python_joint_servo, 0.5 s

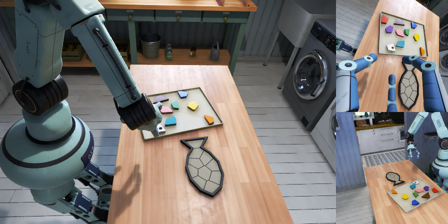R joints 28 11 131 49 60 -56, 325 -3 1016, 9 64 -76, 99 -14 0, 61, tips 0 -46 147, 30 17 147, -30 17 147. Torso joints 287. Base. Camera 356 -583 1604, 3 73 -69, 100 -2 3
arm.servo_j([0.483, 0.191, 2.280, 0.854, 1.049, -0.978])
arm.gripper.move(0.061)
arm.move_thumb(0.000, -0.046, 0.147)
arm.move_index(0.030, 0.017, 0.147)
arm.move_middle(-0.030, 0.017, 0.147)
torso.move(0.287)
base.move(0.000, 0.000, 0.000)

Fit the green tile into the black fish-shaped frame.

arm.servo_j([0.101, 0.260, 2.137, 0.658, 0.915, -0.677])
arm.gripper.move(0.027)
arm.move_thumb(0.000, -0.028, 0.145)
arm.move_index(0.018, 0.010, 0.143)
arm.move_middle(-0.018, 0.010, 0.143)
